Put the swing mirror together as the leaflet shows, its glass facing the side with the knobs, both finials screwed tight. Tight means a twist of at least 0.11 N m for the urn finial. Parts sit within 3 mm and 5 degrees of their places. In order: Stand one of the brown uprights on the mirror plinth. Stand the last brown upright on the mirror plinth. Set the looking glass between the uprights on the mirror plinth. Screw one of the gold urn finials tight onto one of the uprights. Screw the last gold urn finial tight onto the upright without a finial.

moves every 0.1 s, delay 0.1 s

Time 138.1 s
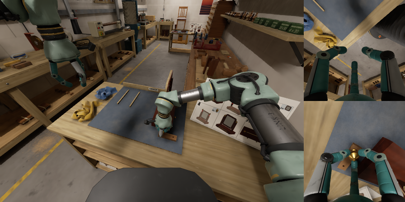C542 R517639337500600500525500597023t500481647i516510647m483510646e580551321 L430556339500600500587500451044t500530646i526485647m474485647e389510282 E500541

Rm518490490
hold
hold
R501495499
R502491498
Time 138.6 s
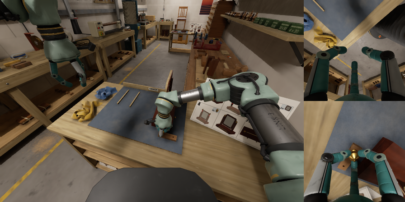C542 R517639337500600500525500597021t500482646i515510646m483509646e580551321 L430556339500600500587500451044t500530646i526485647m474485647e389510282 E500541

R507482496
R513474493
R523464489500501499500
R530457486
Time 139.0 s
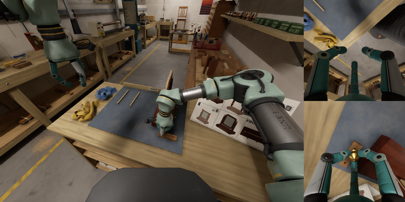C542 R520633335500600500525500597021t500482646i515510646m483509646e584545319 L430556339500600500587500451044t500530646i526485647m474485647e390510282 E500541

R537453483500502500500
R541451482500502500500
R542450481500503500500
R542450481
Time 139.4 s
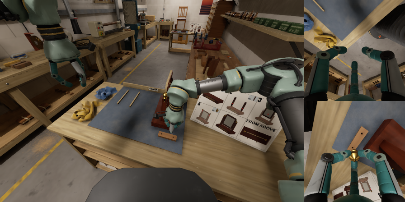C542 R532617330500600501527499596021t500482646i515510646m483509646e598534311 L430556339500600500587500451044t500530646i526485647m474485647e389510282 E500541

R542450481500502500500i484488489m518491490
R542450484499502500500
R541450491499502500500
R541450498499502499500
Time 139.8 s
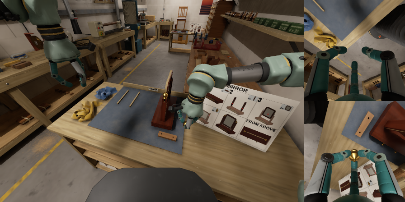C542 R545602325500600501529499596021t500482646i515509646m483509646e610526301 L430556339500600500587500451044t500530646i526485647m474485647e389510282 E500541

R540450508500502499500
R539450515500503499500e513477473
R538450521e507478478
R538450523500502499500e502478482
